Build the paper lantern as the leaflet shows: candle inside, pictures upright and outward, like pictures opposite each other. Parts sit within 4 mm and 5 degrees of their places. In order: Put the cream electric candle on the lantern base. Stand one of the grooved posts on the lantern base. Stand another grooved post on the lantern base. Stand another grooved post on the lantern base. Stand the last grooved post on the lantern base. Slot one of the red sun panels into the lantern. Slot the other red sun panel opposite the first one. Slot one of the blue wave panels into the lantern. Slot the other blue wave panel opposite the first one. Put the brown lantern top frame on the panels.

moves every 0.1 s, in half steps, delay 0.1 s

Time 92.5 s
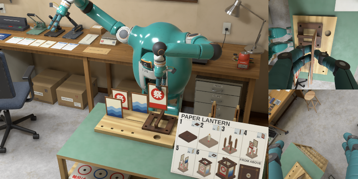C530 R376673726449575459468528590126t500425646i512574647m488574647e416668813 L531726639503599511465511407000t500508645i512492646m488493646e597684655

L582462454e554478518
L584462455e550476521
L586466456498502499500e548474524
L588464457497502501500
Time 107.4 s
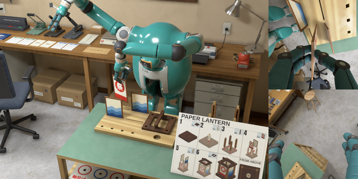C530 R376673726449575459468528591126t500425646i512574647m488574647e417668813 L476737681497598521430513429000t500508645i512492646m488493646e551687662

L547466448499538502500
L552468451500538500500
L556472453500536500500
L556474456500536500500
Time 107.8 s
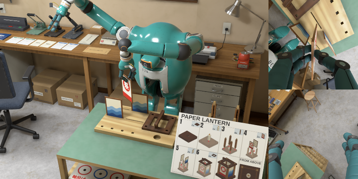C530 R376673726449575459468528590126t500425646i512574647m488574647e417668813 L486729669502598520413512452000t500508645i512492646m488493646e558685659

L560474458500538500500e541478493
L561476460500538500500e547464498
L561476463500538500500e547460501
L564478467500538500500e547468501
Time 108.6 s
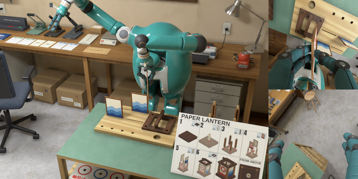C530 R376673726449575459468528590126t500425646i512574647m488574647e417668813 L514719653512598516401511506000t500508645i512492646m488493646e579673658

L567480473500538500500e553474511
L568484476500538500500e552478510
L567486478500538500500e552478513
L567484478500538500500e554484514
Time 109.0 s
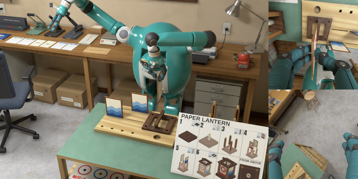C530 R376673726449575459468528591126t500425646i512574647m488574647e416668813 L529716647515598512407510534000t500508645i512492646m488493646e591668660

L568486480502536501500e553494511
L570486481502538501500e555488516
L570488481501538498500e552490517
L568488485501536498500e553498515
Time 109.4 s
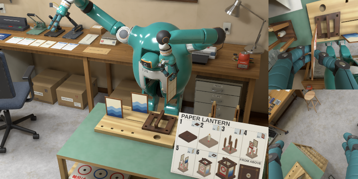C530 R376673726449575459468528590126t500425646i512574647m488574647e417668813 L544712642517598508420509559000t500508645i512492646m488493646e603665663

L569488486500538500500e554506514
L569488486500538500500e557508517
L569488487500536500500e555506521
L570492488503538499500e555510521
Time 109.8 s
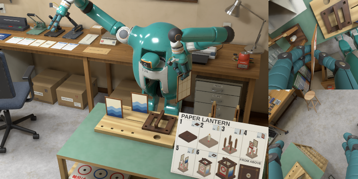C530 R376672726449575459467528590126t500425646i512574647m488574647e417668813 L559710639519598503440510579000t500508645i512492646m488493646e615666667

L568494489503538499500e552510522
L569494490500538500500
L568492492500536500500
L569492495501538498500
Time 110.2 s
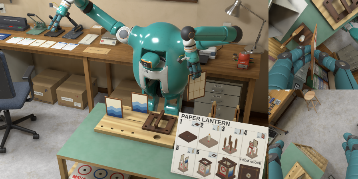C530 R376673726449575459468527591126t500425646i512574647m488574647e417668813 L574708637519598498464509593000t500508645i512492646m488493646e627668672

L569496495501538498500
L568498496502536501500
L569498499502536501500
L569500499501538498500
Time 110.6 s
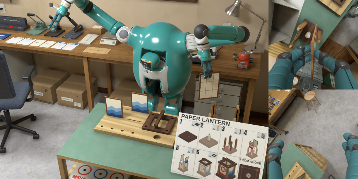C530 R376673726449575459468528590126t500425646i512574647m488574647e417668813 L589707635517598493492508599000t500508645i512492646m488493646e639672679

L568500501501538498500
L565504502501536498500
L560506503500534500500
L553510504500530500500
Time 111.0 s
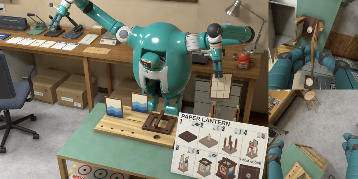C530 R376673726449575459468528590126t500425646i512574647m488574647e417668813 L604708636516598489520508598000t500508645i512492646m488493646e648675688

L543514505501526498500
L527524506501518498500
L511530501500510500500
L503520499
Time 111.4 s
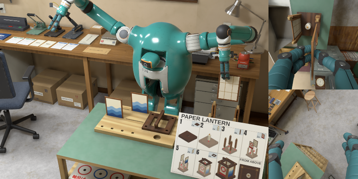C530 R376673726449575459468528590126t500425646i512574647m488574647e417668813 L614711637514598486538507592000t500508645i512492646m488493646e654678695

hold
hold
hold
L495504502
L492508502
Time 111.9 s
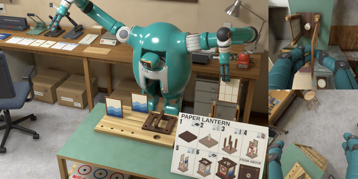C530 R376673726449575459468528590126t500425646i512574647m488574647e417668813 L614714636513598486539508592000t500508645i512492646m488493646e655679696

L495512502
L497516501
L500518500
L500518500
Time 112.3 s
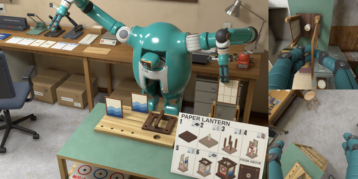C530 R376673726449575459468528591126t500425646i512574647m488574647e417668813 L613716637513598486539508592000t500508645i512492646m488493646e655679696

L500512500
hold
hold
hold
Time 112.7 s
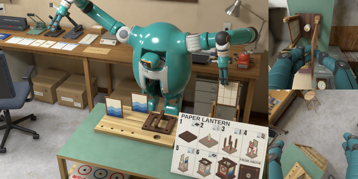C530 R376673726449575459468528591126t500425646i512574647m488574647e417668813 L613719637513598486539507592000t500508645i512492646m488493646e655679697

L500502500500502500500
L500504500
L500508500500502500500
L500512500
L500514500
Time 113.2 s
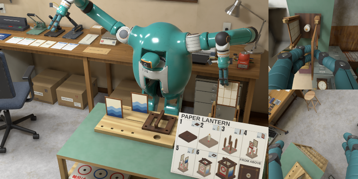C530 R376673726449575459468528590126t500425646i512574647m488574647e417668813 L613720637513598486541507591000t500508645i512492646m488493646e656679697

L500514500
L500510500
hold
hold
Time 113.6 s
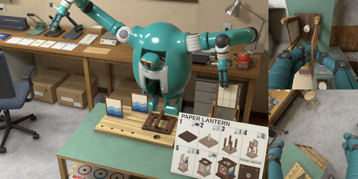C530 R376673726449575459468528591126t500425646i512574647m488574647e417668813 L613723637513598486541507591000t500508645i512492646m488493646e656680697

hold
L500512500t500484492
L500528500t500485492i500512494
L502546501t500485493i500512495m500512494
L502556501i500511495
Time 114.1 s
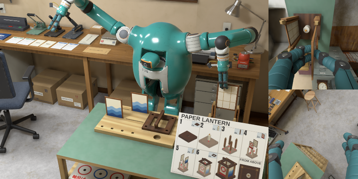C530 R376673726449575459468528590126t500425646i512574647m488574647e417668813 L613726637513598486541507591000t500508645i512492646m488493646e656680698

L500568500t500486493
L499574502
L499576502
L500570500
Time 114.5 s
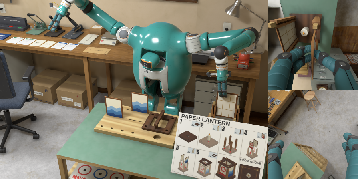C530 R376673726449575459468528590126t500425646i512574647m488574647e417668813 L613740637513598486541507591000t500508645i512492646m488493646e657681699

L499562502
L499554502501500503500
L502544501
L502534501
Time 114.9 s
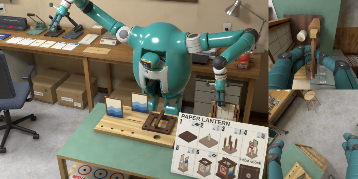C530 R376673726449575459468528590126t500425646i512574647m488574647e417668813 L613754637513598486541507591000t500508645i512492646m488493646e657682697

L500526500
L500522500
hold
L499504502
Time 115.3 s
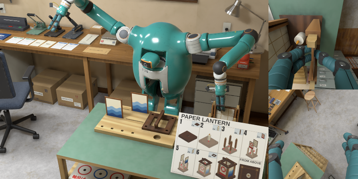C530 R376673726449575459468528590126t500425646i512574647m488574647e417668813 L613760637513598486541507591000t500508645i512492646m488493646e656683696

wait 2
Lt500493497i500505498m500506498
Lt500501500i500501500m500501500
Lt500502500i500499500m500499500
Lt500502500i500497500m500497500
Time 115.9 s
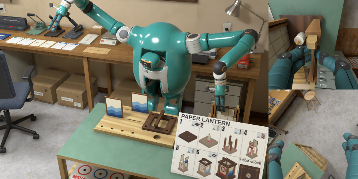C530 R376673726449575459468527591126t500425646i512574647m488574647e417668813 L613760637512598486541508591001t500510645i512492646m488492647e656683696

Lt500503500i500496500m500496500
Lt500507500i500492500m500492500
Li500494500
hold
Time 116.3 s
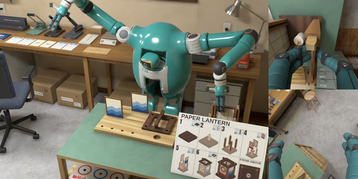C530 R376673726449575459468528590126t500425646i512574647m488574647e417668813 L613761637512598486541507591012t500515645i512486646m488487646e656683696

hold
Li500499500
L500488500m500499500
L500468500
L498446499t500501500i500498500m500498500
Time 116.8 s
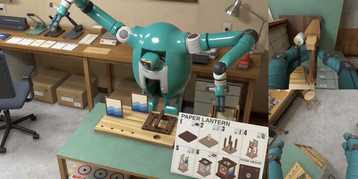C530 R376673726449575459468528591126t500425646i512574647m488574647e417668813 L613760637513598487541507591017t500518645i512484646m488484647e656683696

L493432501m500499500
L475430504499500502500
L448436508498500504500
L424450510494500506500
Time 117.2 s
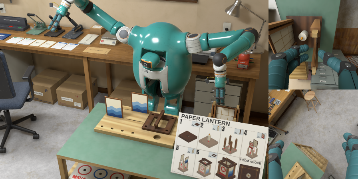C530 R376672726449575459468528591126t500425646i512574647m488574647e417668813 L611746638512598486541508591020t500519645i512482646m488482647e657681698

L407462511493500508500
L403472511492500511500
L399480513492500514500e466484463
L401486514491500516500
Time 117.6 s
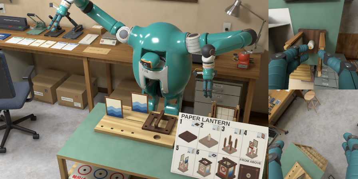C530 R376673726449575459468527591126t500425646i512574647m488574647e417668813 L591737640506598481540515590020t500519645i512482646m488482647e652680690

L400490516492500514500
L400498520498500512500
L401500523500500512500
L402504528503502511500
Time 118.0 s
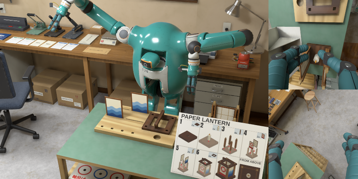C530 R376673727448575459468527591126t500425646i512574647m488574647e417668813 L569735643496597476538524590020t500519645i512482646m488482647e642676680

L403506536504502509500
L404510541503500506500e428486453
L409512546503500506500e428484461
L411512549502500508500e425488466
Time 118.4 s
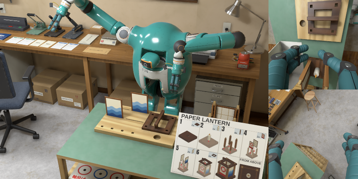C530 R376672726448575459468527591126t500425646i512574647m488574647e417668813 L548737651490597478537524590020t500519645i512482646m488482647e628674669

L416514554503500506500e420492467
L417518559507500504500e410494469
L421520561511500497500
L421522564511498492500
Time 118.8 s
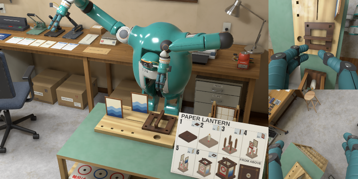C530 R376673726448575459468527591126t500425646i512574647m488574647e416668813 L529740663486597481536522591020t500519645i512482646m488482647e609672662

L423524565510498490500
L425528566510500490500e384504496
L426530564510500490500e389508503
L430530557509498491500e399512509
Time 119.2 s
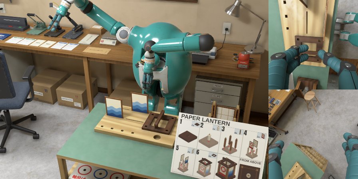C530 R376673726448575459468527591126t500425646i512574647m488574647e416668813 L511745677494599489536512592020t500519645i512482646m488482647e584672658

L438532546
L454530530503500499500
L476532514502500501500
L493526505
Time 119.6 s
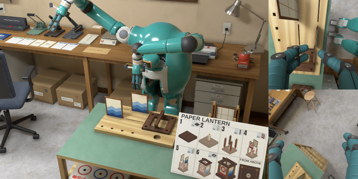C530 R376673726449575459468527591126t500425646i512574647m488574647e417668813 L498752687499600494536506593020t500519645i512482646m488482647e565676660

L499512502
hold
hold
L497518501
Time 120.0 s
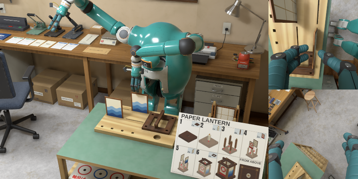C530 R376673726449575459468528590126t500425646i512574647m488574647e416668813 L497755688498600494536506593020t500519645i512482646m488482647e563678660

L496534503
L498540504
L499538502499500502500t500497500i500504500m500503500
L500534500t500497499i500502499m500502499
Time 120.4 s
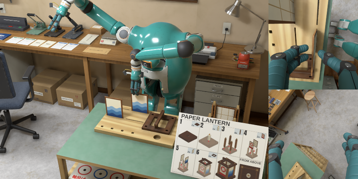C530 R376673726449575459468528591126t500425646i512574647m488574647e416668813 L496762689498600494536506593020t500519645i512482646m488482647e561681660

L500526500t500491497i500506498m500507498
L498512499t500499500i500501500m500501500
L500504500t500494498i500505499m500505499
Lt500503501i500500501m500499501
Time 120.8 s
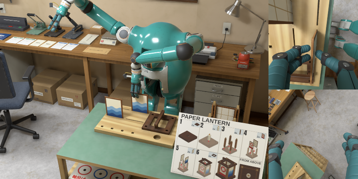C530 R376673726449575459468528590126t500425646i512574647m488574647e416668813 L496767688497600494536507593010t500513644i512486645m488486646e560684659

Lt500498500i500501500m500502500
Lt500501502i500500501m500501501
Lt500498501i500503501m500503501
Lt500497501m500504501
Lt500496500i500504500m500505500
Lt500496500i500505500m500506500
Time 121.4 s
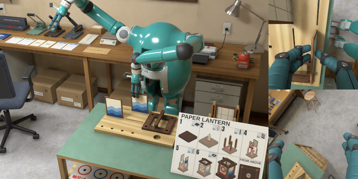C530 R376673726449575459468528591126t500425646i512574647m488574647e416668813 L496767689497600494536506593006t500512645i512489647m488489647e560685659

L500498500i500505500m500501500
L500492500t500501500i500505500
L500486500t500493497i500504498m500507497
L501480498t500485493i500509495m500513494
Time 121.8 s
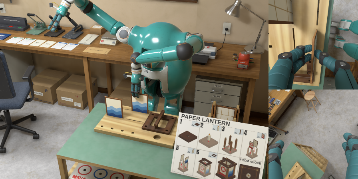C530 R376673726449575459468527591126t500425646i512574647m488574647e416668813 L496766689497600494536506593002t500510646i512492647m488491647e561684659

L501474498t500479489i500512493m500516493
L498470499t500481490i500513493e502476505
L498470499m500515493
L498472499
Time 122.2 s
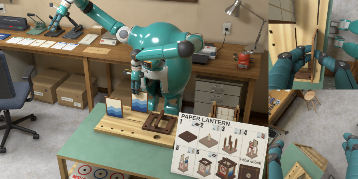C530 R376672726448575459468528590126t500425646i512574647m488574647e416668813 L496761688497600494536507593000t500508645i512493646m488493647e562680660

L500472500
L500484500
L500494500
hold
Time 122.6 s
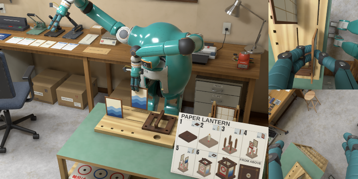C530 R376672726449575459468528590126t500425646i512574647m488574647e416668813 L496756688497600494536507593000t500508645i512493646m488493647e563678660

hold
L505474496498492499500
L515446490498484499500
L529430480500478500500
L547426469501476498500
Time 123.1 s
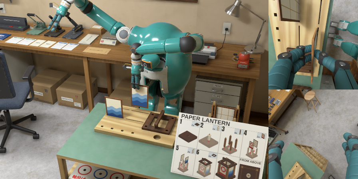C530 R376673726449575459468528590126t500425646i512574647m488574647e416668813 L498750687498600493530507595000t500508645i512493646m488493647e565674661

L560428458501472498500
L566436454498472499500e581466506
L573444451498472499500e586470509
L575450450501472498500e586480510
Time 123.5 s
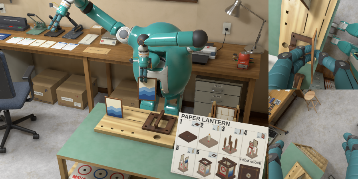C530 R376673726449575459468528590126t500425646i512574647m488574647e416668813 L510734679500600493510507599000t500508645i512493646m488493647e581667661

L579456448501472498500
L577456447499472497500
L580462446499472497500
L580464446499472497500
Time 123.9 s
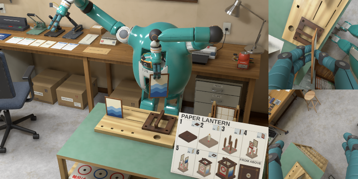C530 R376673726449575459468528590126t500425646i512574647m488574647e416668813 L527724668502600493489507599000t500508645i512493646m488493647e600664663

L582466447498472499500e575498525
L583470448500472500500
L584474446501472498500
L587476445499472497500
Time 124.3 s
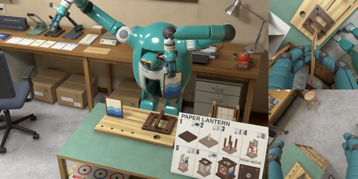C530 R376673726449575459467528590126t500425646i512574647m488574647e416668813 L545717656503600494468507595000t500508645i512493646m488493647e617665669

L586478447499472497500
L586480447499472497500
L589482446499472497500e543508526
L588484448501472498500e538508526
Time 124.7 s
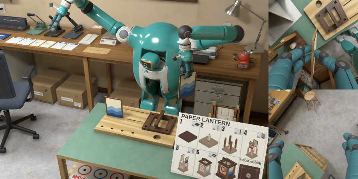C530 R376673726449575459467528590126t500425646i512574647m488574647e416668813 L565712644505600495449507586000t500508645i512493646m488493647e630668674

L588486448498472499500e535510524
L590492449499472497500
L590492449499472497500
L591494450501472498500
